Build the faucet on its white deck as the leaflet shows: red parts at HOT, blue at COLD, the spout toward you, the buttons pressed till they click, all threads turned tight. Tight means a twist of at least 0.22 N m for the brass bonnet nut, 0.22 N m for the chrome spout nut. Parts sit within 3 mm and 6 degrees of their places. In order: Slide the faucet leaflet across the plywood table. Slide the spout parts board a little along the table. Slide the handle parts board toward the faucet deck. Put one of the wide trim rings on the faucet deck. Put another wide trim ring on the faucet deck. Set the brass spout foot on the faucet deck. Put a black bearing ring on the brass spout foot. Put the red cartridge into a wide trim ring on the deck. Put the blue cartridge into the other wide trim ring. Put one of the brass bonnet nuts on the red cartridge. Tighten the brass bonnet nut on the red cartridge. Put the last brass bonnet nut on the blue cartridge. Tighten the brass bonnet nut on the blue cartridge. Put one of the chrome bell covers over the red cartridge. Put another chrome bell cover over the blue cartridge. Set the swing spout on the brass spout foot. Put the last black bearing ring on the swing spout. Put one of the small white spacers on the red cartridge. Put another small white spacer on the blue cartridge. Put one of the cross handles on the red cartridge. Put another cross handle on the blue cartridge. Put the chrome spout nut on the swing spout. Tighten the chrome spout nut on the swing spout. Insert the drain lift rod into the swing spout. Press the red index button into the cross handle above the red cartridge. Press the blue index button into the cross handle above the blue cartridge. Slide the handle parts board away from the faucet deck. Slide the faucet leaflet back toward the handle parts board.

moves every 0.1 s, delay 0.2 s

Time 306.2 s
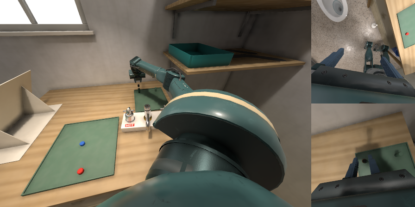C538 R467595446489583555598500520030e523554360 L408540204500600500549500587110e432497134 E439538

hold
hold
hold
R500510500
R500520500
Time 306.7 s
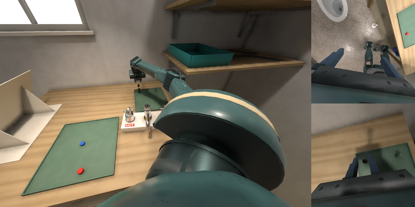C538 R467595447489583555598500520030e523555360 L408540204500600500549500587110e432497134 E439538

R500521500
R500514500
R500507499
hold
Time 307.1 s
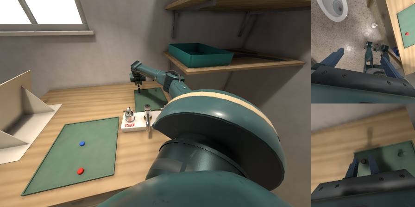C538 R467602447489583555598500520030e523557360 L408540204500600500549500587110e432497134 E439538

R500500500
hold
R500500500500500500470
hold
hold
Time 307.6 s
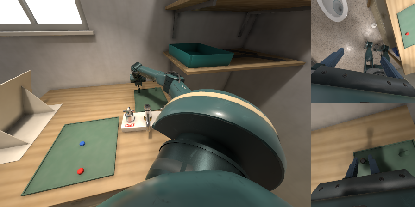C538 R467603447489583555598500520030e523557360 L408540204500600500549500587110e432497134 E439538

hold
hold
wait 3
R500490500
R500480500
